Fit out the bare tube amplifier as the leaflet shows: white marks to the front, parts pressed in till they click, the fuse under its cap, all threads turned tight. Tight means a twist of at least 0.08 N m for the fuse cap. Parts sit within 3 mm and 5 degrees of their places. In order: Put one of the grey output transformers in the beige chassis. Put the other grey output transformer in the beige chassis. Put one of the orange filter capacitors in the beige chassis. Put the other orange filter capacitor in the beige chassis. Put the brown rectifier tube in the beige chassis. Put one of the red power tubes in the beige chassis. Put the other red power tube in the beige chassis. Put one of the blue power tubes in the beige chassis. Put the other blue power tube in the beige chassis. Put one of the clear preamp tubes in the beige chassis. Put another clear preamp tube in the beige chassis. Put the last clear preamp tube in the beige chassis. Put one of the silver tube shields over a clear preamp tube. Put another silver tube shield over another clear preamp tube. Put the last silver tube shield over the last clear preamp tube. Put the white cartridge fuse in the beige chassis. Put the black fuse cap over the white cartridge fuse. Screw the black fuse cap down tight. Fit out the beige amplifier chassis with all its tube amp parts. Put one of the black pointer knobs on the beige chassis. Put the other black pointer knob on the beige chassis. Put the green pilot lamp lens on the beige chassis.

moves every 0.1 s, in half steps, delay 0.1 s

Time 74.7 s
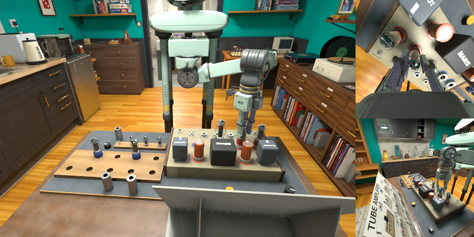C529 R557598394501600499423500436027e597555473

hold
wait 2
R500506500
R500498500
R500496500
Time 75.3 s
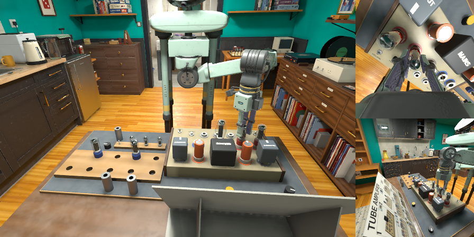C529 R557598394501600499423500436027e597555473

hold
hold
R500500500500500500500
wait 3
R500500500500500500513
hold
hold
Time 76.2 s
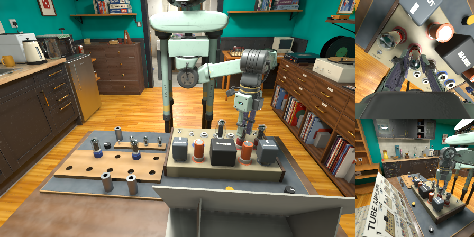C529 R557598394501600499423500436027e597555473

hold
hold
hold
R500492500
R500474500
